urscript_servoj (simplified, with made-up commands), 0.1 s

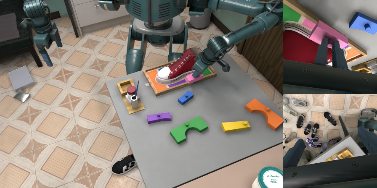R joints 119 62 -102 95 -75 102 -61, 449 -351 981, 0 0 -100, -100 -7 0, 110. L joints 93 73 -98 123 106 -79 -74, 330 241 824, -18 -28 -94, 85 -53 0, 11. Torso joints 270. Base. Camera 1136 192 1647, -61 -17 -77, -19 98 -6
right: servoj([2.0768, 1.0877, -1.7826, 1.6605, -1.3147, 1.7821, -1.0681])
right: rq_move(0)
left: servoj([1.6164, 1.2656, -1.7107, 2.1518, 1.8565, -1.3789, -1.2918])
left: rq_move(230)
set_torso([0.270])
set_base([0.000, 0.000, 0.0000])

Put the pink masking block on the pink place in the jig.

left: servoj([1.5868, 1.3609, -1.7142, 2.2618, 1.8284, -1.3743, -1.3156])
left: rq_move(255)
set_base([0.000, 0.000, -0.0003])
